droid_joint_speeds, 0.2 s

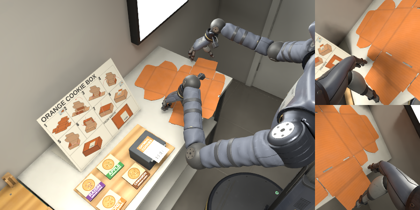R joints 35 36 -19 72 45 -75 -26, 602 -386 901, -16 -21 -97, 87 44 -23, 96, tips 15 -12 123, 21 106 124, 4 106 125, -13 107 122, -28 104 102. L joints 45 11 -60 87 22 -91 48, 531 12 901, -22 13 -97, -96 11 24, 96, tips 15 12 123, 21 -106 124, 4 -106 125, -13 -107 122, -28 -104 102. Torso joints 792. Base. Camera 156 757 1962, 35 -53 -78, -85 -53 -2

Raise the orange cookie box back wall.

[-0.01, -0.02, -0.01, -0.06, -0.01, 0.06, -0.03, 0.00, 0.000, 0.000, 0.000, 0.000, 0.000, 0.000, 0.000, 0.000, 0.000, 0.000, 0.000, 0.000, 0.000, 0.000, 0.000, -0.03, 0.00, -0.01, -0.05, -0.02, 0.06, 0.00, 0.00, 0.000, 0.000, 0.000, 0.000, 0.000, 0.000, 0.000, 0.000, 0.000, 0.000, 0.000, 0.000, 0.000, 0.000, 0.000, 0.000, 0.000, 0.000, 0.00]
